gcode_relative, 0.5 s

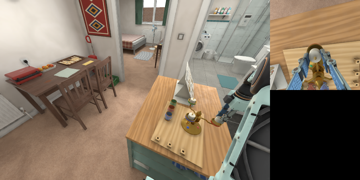R 548 -159 995, 0 2 -100, -100 -5 0, 34. Base. Camera -2 171 1509, 71 33 -63, 42 -91 0

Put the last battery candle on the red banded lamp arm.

G91 G1 X-0.9 Y2.4 Z-20.4 A0.5 B0.2 C0.0 S0.0
